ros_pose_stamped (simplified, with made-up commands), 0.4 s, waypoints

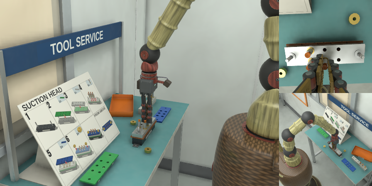R 510 -61 85, -1 0 -100, 11 -99 0, 9. Base. Camera 45 985 605, 41 -85 -34, -90 -44 3
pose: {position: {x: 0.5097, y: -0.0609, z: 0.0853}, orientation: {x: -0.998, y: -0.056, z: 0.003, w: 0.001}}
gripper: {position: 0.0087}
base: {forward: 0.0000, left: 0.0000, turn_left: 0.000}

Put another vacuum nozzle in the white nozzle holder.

pose: {position: {x: 0.5100, y: -0.0614, z: 0.1154}, orientation: {x: -0.998, y: -0.056, z: 0.004, w: 0.001}}
gripper: {position: 0.0000}
base: {forward: 0.0000, left: -0.0001, turn_left: 0.000}
